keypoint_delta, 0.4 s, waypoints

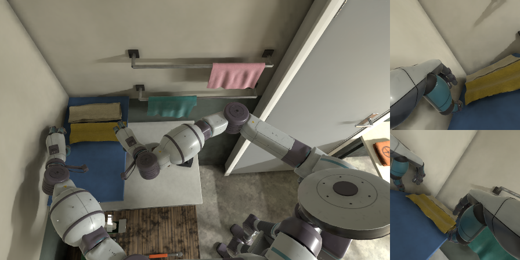R -253 977 491, -33 80 49, -44 -60 67, 49, tips 21 23 153, 29 93 154, 6 93 155. L -505 979 464, -23 81 54, 32 59 -74, 49, tips 21 -23 153, 30 -93 154, 6 -93 154. Base. Camera 2227, 7 87 48, 100 -8 0

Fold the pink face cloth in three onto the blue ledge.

R545465482472480533477452521t500499500i500500500m500500500 L542455475480481539482453525t500501500i500500500m500500500 B500500500
